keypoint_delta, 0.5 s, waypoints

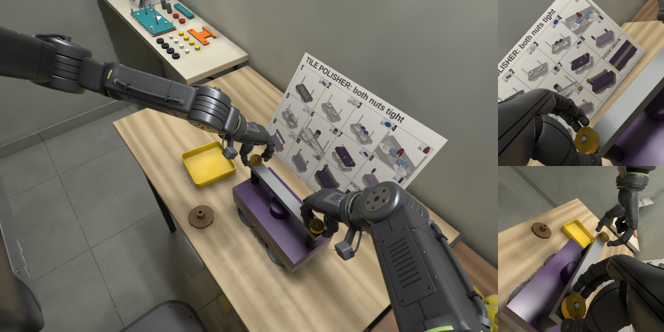R 141 553 286, 0 100 0, -59 0 81, 34, tips 13 16 104, 20 63 105, 5 63 105, -9 36 48, -18 34 44. L 19 554 458, -1 100 -1, -90 -1 -43, 35, tips 13 -15 105, 20 -62 106, 6 -62 106, -9 -35 48, -18 -34 43. Base. Camera 724, 0 79 62, 100 0 0

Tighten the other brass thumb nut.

R501500500501501495497500503t500499500i500500500m500501500r500498506l500499506 L499499499514502481492500524t500500500i500499500m499499500r500501507l500502506 B500500500
